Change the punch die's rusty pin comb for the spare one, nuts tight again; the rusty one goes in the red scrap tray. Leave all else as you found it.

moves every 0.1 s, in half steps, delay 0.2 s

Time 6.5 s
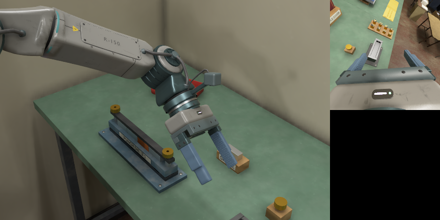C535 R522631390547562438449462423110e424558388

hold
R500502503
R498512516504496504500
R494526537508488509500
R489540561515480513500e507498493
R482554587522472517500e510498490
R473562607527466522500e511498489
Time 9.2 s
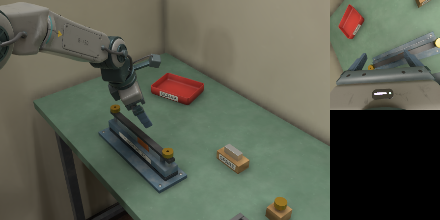C535 R481648472526589537520533408077e429556381

R491496506515596541500
R490498507515600541500
R487498510517602540500
R483500511514604537500
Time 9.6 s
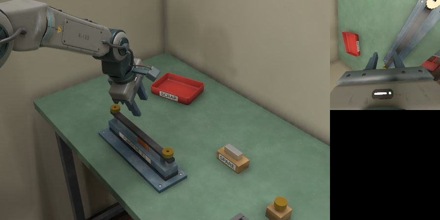C535 R479648474522593530442537427042e427557385

R480502514511606537500
R479504518511606534500
R479508518510606533500
R476508518508608531500
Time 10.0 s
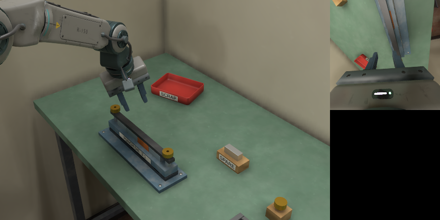C535 R475648476518595524404522484042e425559391

R477506517507608530500
R480506514507608527500
R481506513504610524500
R480506514503610523500e476518538
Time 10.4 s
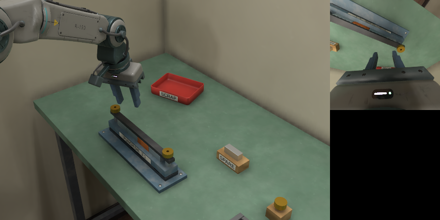C535 R470650480512598517425498566042e422562398

R481506515501610521500
R481506515500610520500
R483506514500610517500
R481508513498610516500
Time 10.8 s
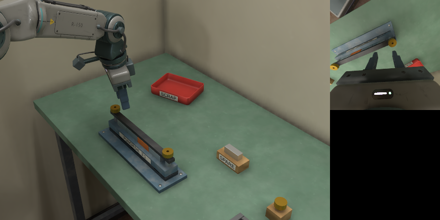C535 R466651483507599510486491599042e417567406

R483508511496612513500
R484510510494612511500
R486514508494610508500
R489518508494608506500
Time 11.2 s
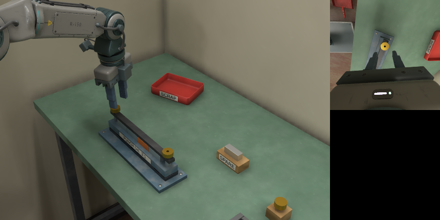C535 R463653486502600503563496578042e413572413

R491524508496598504500
R493530507499584501500e476526527
R494526503500564500500
R496520501500544500500
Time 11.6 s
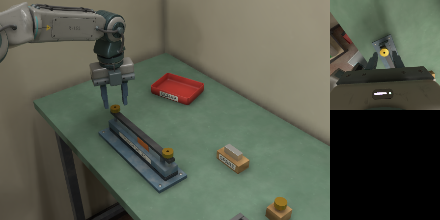C535 R460659487500600500599500512042e409577420

R501510499500522500500
hold
R500500500
R500500500500500500500
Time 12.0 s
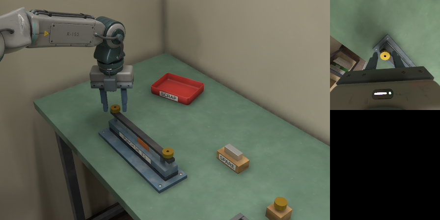C535 R460661487499600500600501497042e407579421

hold
R500500500500500500460
R500500500500500500460
R500500500500500500460
hold
R500500500500492500500
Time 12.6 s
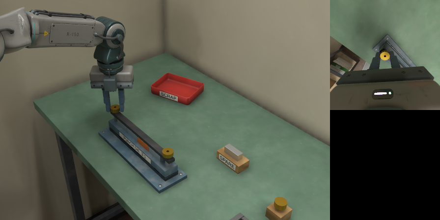C535 R460661487499600500600501497027e407579421

R500500500500454500500
R500500500500412500500
R500500500501392501500
R500500500501388501500
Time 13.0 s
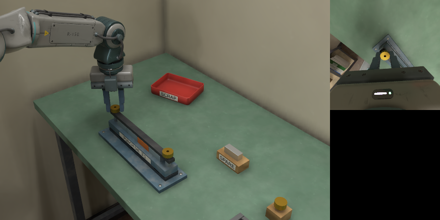C535 R460661487500600500598500519026e409578420

R500500500501386501500
R500500500501386501500
R500500500501388501500
R500500500501388501500
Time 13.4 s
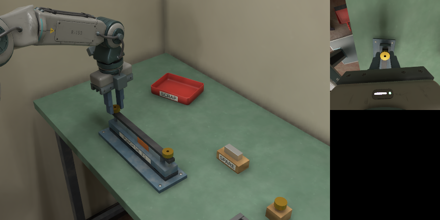C535 R460661487500600500544500590026e415575417

R500502500500388503500
R500502500499388501500
R500502500500386500500e520496492
R500502500501386501500
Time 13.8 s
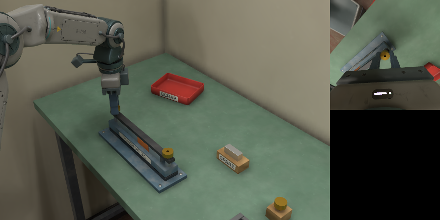C535 R460660487500600500465500594026e421573414

R500502500500388503500
R500502500500388503500
R500502500501386501500
R500502500501386501500
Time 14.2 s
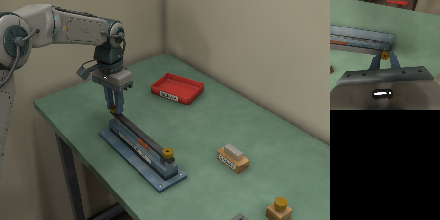C535 R460660487500600500412500547026e426572412

R500502500500388503500
R500502500499388501500
R500502500499388501500
R499502501500388503500
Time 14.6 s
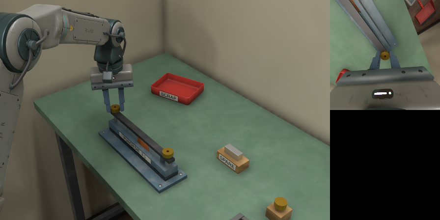C535 R460660487500600500406500467026e431572410

R499502501500386503500e521502496
R499502501500386503500
R499502501499388501500
R500502500499388501500
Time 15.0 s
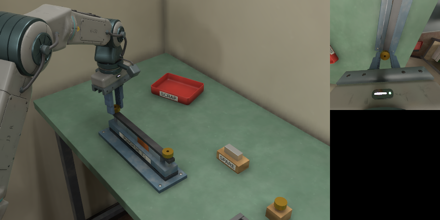C535 R460660487500600500470501405026e436572408

R500502500499386501500
R500502500499394501500
R500502500499434501500
R499502501500474500500
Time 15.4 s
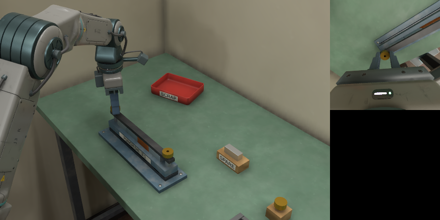C535 R460660487500600500547500412026e441573406

hold
hold
R499502501500502500510
hold
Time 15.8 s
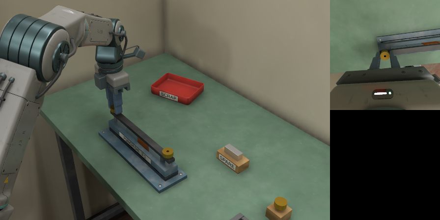C535 R460660487500600500558500418026e442573406

R500502500
hold
R501500499500508500500
R500500500500546500500
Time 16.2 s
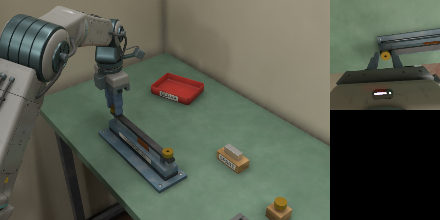C535 R460660487500600500557500418036e442573406

R500500500500588500500
R500498500500610500500
R500500500500614500500
R500500500499616499500
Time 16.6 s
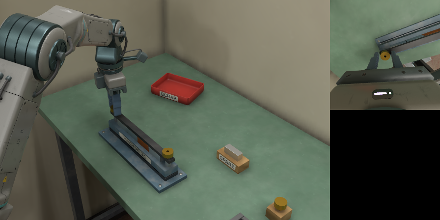C535 R460661487500600500518500402036e439573407

R500500500499616499500
R500498500500614497500
R500500500500614497500
R500500500500614500500
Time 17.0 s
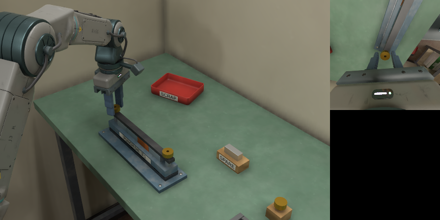C535 R460661487500600500431500428036e434572409

R500500500500614500500e470502512
R501498499500614500500
R500500500499614499500
R501500499499616499500
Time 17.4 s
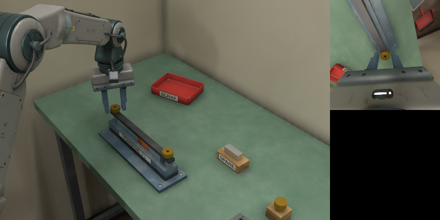C535 R460660487500600500400500502036e428572411

R500500500500616500500
R497500500500614500500
R500500500499614499500
R500500500499614499500
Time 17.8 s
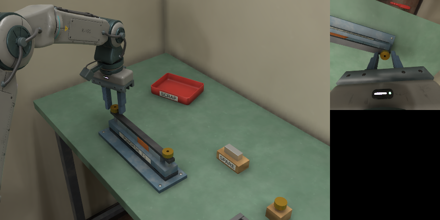C535 R460660487500600500428500569036e423573413

R500500500501614499500
R501500499501614499500
R500500500500614500500
R500500500499614499500e469512517
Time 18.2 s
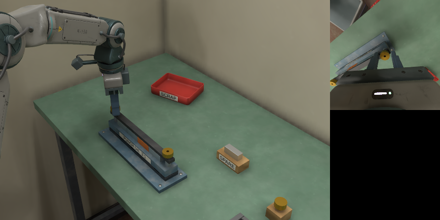C535 R460661487500600500502500600036e417574416

R500500500499614499500
R500500500500614500500
R501500499501616499500
R500500500499616499500
